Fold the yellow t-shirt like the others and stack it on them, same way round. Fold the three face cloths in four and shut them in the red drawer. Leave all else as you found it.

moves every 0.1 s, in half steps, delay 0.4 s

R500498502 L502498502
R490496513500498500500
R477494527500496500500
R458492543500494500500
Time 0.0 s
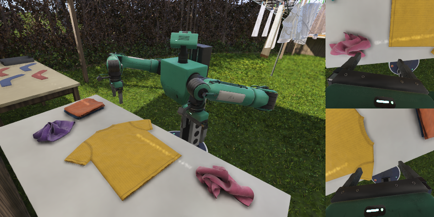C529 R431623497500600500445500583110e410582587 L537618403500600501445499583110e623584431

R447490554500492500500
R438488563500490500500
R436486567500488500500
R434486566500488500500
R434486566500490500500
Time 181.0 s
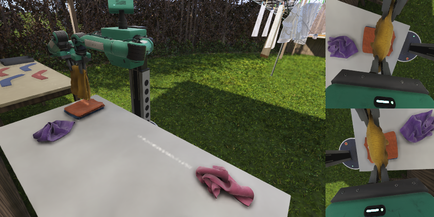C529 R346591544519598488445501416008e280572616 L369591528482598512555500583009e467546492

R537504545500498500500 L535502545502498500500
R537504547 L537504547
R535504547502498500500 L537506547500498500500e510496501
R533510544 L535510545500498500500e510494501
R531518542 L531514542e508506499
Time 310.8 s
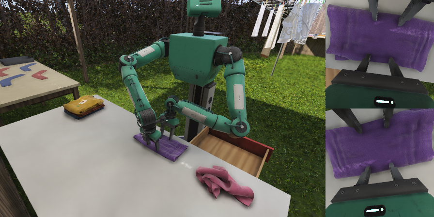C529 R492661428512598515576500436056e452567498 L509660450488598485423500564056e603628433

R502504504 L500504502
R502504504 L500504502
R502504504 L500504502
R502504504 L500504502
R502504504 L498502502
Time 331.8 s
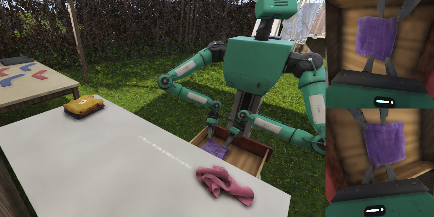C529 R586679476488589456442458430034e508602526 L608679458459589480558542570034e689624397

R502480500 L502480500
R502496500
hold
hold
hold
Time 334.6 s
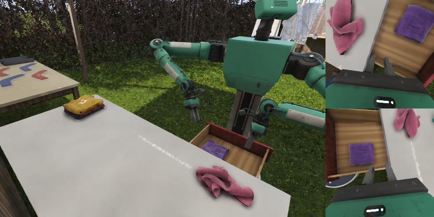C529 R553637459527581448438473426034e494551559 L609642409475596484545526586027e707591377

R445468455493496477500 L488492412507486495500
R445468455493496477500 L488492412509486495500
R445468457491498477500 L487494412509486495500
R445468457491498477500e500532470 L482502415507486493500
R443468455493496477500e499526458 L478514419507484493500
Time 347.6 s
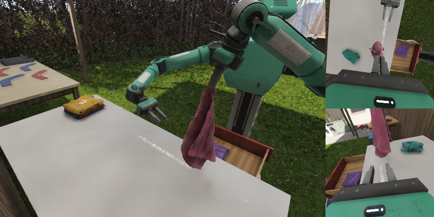C529 R503612422572536440436499423034e497580542 L542553384477596519564500577003e638542384

hold
hold
hold
hold
hold
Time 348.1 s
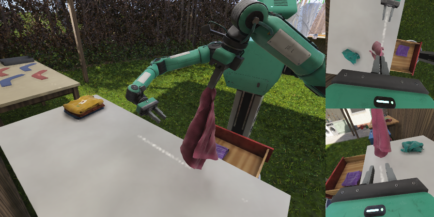C529 R503612422572536440436499423034e497580542 L542553384477596519564500577003e638542384

hold
hold
hold
hold
hold
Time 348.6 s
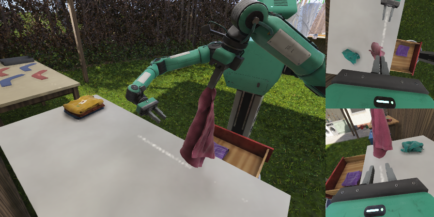C529 R503612422572536440436499423034e497580542 L542553384477596519564500577003e638542384

hold
hold
hold
hold
hold
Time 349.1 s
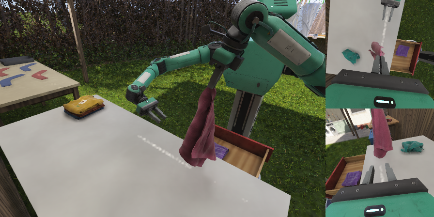C529 R503612422572536440436499423034e497580542 L542553384477596519564500577003e638542384

hold
hold
hold
hold
hold
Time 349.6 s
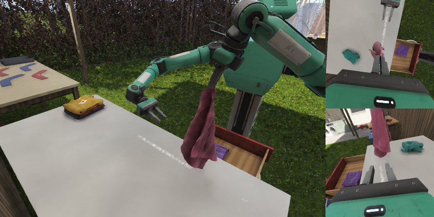C529 R503612422572536440436499423034e497580542 L542553384477596519564500577003e638542384

hold
hold
hold
hold
hold
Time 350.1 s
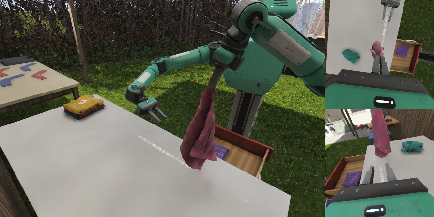C529 R503612422572536440436499423034e497580542 L542553384477596519564500577003e638542384

hold
hold
hold
hold
hold
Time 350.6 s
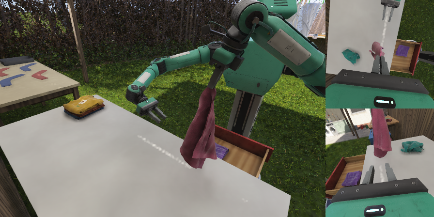C529 R503612422572536440436499423034e497580542 L542553384477596519564500577003e638542384

hold
hold
hold
hold
hold
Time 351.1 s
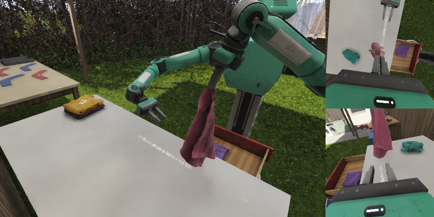C529 R503612422572536440436499423034e497580542 L542553384477596519564500577003e638542384

hold
hold
hold
hold
hold
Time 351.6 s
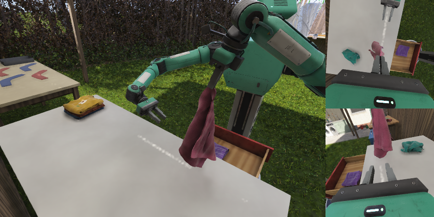C529 R503612422572536440436499423034e497580542 L542553384477596519564500577003e638542384

hold
hold
hold
hold
hold
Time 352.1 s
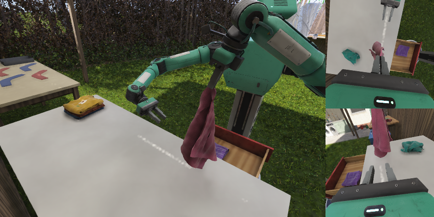C529 R503612422572536440436499423034e497580542 L542553384477596519564500577003e638542384

hold
hold
hold
hold
hold
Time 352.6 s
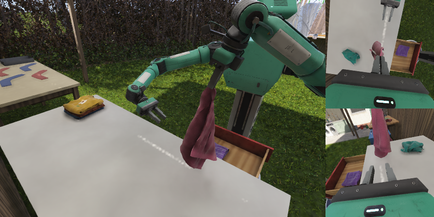C529 R503612422572536440436499423034e497580542 L542553384477596519564500577003e638542384

R506498497500504500496 L504498500500494500500
R511498493500506500500e504514500 L504498500500486500500
R515498492498508500500e506522503 L504498500500480500500
R519500490498512498500e505520507 L504496500500474500500
R520498488498512498500 L504496500500472500500
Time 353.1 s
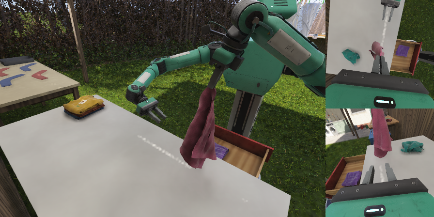C529 R504612421571536439435499424031e497580542 L542553384477596519562500578003e638542384

R520500486498512500500 L504498502500470500500
R520500486498514500500 L504500500500470500500
R520500486498514498500 L504498498500470502500
R520500486496512498500 L504498500500470502500
R520500486496512500500 L504498502500470500500
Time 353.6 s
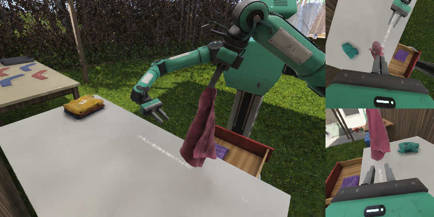C529 R507612419566534433429499430030e498584545 L542553384474596513544500590003e639543383

R520498488498514500500 L504498500500470500500
R520500488498514500500 L504496500500470500500
R520500488498512498500 L504496500500468500500
R520500486498512498500 L504498500500470500500e498494502
R520498486498512500500 L504498500500470500500
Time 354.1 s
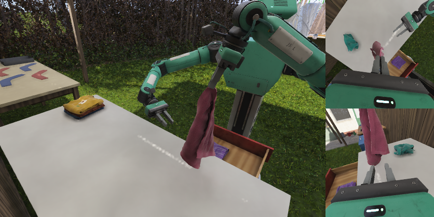C529 R512612415557531424420499440030e498586548 L542553384471596505516500599003e641543382

R520498488496514500500 L504498500500470502500
R518498488496514500500 L504498502500470502500
R520500488498512498500 L504498500500470500500
R520500486498512498500 L504498500500470500500
R520500486498512500500 L504498500500470500500
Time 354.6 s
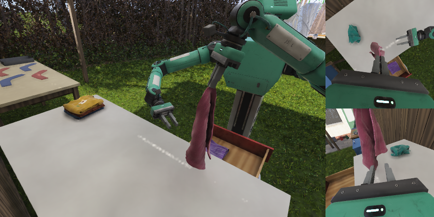C529 R516613411548529417413499450030e499586549 L542553384471596496487500599003e641542382

R520500488498512500500e495486487 L504498500500470500500
R518498488496514500500e495486487 L504498500500470500500
R520498488498514500500e498490486 L504498500500470500500e493490507
R520500488498512498500e496486481 L504498500500470500500
R520500486498512498500e495478477 L504496500500470502500
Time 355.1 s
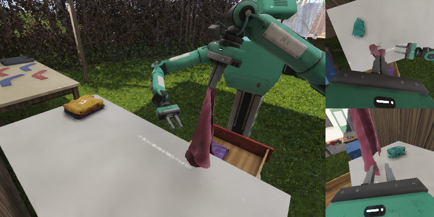C529 R521614407537526411408499462030e498585549 L542553384474596487457500590003e640541383

R518500488498514500500 L504498500500470502500e495484505
R519498490498512500500 L504498500500472500500e495476507
R517498492498510498500 L504496500500476500500
R513498492498508498500 L504496502500480500500
R511500493498506500500 L504500502500484500500
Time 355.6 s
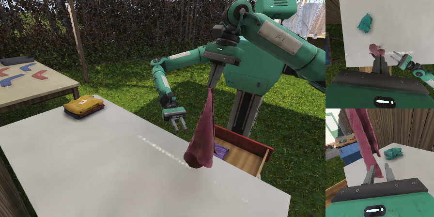C529 R525614403526524407404500473030e497581546 L542553384477595481435500576003e639539384

hold
L504498500
hold
hold
hold
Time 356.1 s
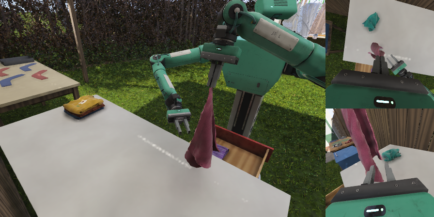C529 R528614401519522404402500480030e496574540 L542553384482595476421500562003e638536385

hold
hold
L506498501
hold
L504498500
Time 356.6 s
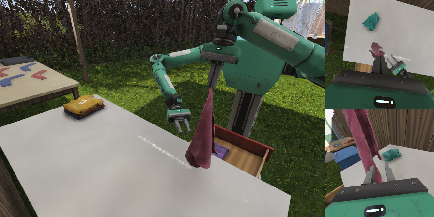C529 R528614401519522404402500480030e496573540 L542553384482595476421500562003e638536385

hold
hold
hold
hold
hold
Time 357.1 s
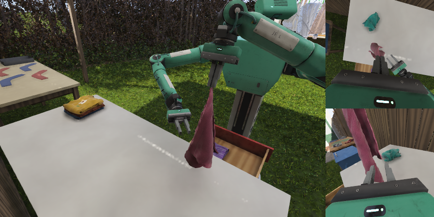C529 R528614401519522404402500480030e496573540 L542553384482595476421500562003e638536385

hold
hold
hold
hold
hold
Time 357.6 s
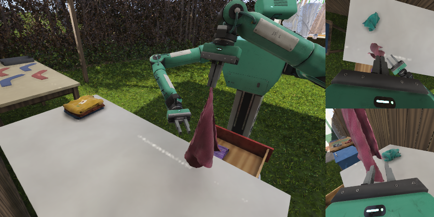C529 R528614401519522404402500480030e496573540 L542553384482595476421500562003e638536385

hold
hold
hold
hold
hold
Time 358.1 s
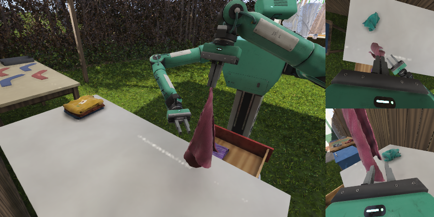C529 R528614401519522404402500480030e496573540 L542553384482595476421500562003e638536385

hold
hold
hold
hold
hold
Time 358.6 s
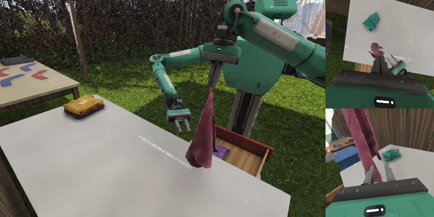C529 R528614401519522404402500480030e496573540 L542553384482595476421500562003e638536385

hold
hold
hold
hold
hold
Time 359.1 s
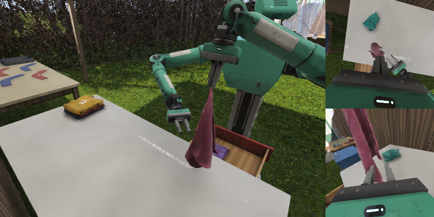C529 R528614401519522404402500480030e496573540 L542553384482595476421500562003e638536385

hold
hold
hold
hold
hold
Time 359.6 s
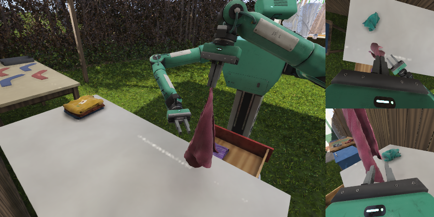C529 R528614401519522404402500480030e496573540 L542553384482595476421500562003e638536385

hold
hold
hold
hold
hold
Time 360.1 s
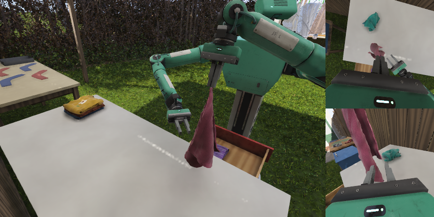C529 R528614401519522404402500480030e496573540 L542553384482595476421500562003e638536385

hold
hold
hold
hold
hold
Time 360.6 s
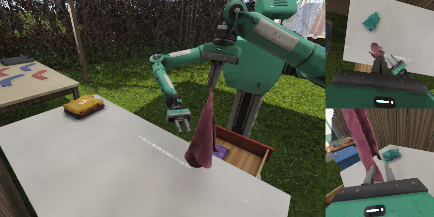C529 R528614401519522404402500480030e496573540 L542553384482595476421500562003e638536385

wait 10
R505496493500494500497
R502498484500486500500
R500502480500480500500
R497502477500478502500
R495502475500476502500
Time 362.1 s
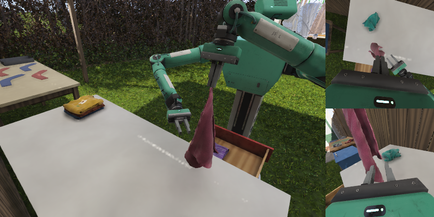C529 R528614401520522404402500480029e496573540 L542553384482595476421500562003e638536385

R499502472500472500500
R499502472498472500500
R499500472498472500500
R501502472500472500500
R506502470500474500500
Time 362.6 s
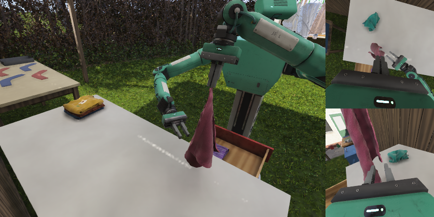C529 R527615395539522411408500460027e502593538 L542553384482595476421500562003e638536385

R516504466500484500500e520500438
R527506461e518500450
R531506463e517502458
R528508469e516502464
R523506477
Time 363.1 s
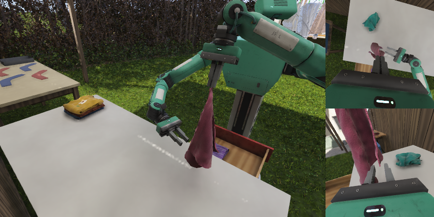C529 R528617385561521424422500438027e509600520 L542553384482595476421500562003e638536385

R518502482
R511500491
hold
hold
hold
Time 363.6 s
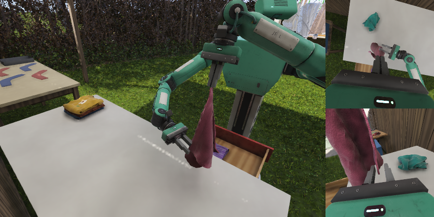C529 R534619378561521424422500437027e512601513 L542553384482595476421500562003e638536385

hold
R502498500500500500473
hold
hold
hold
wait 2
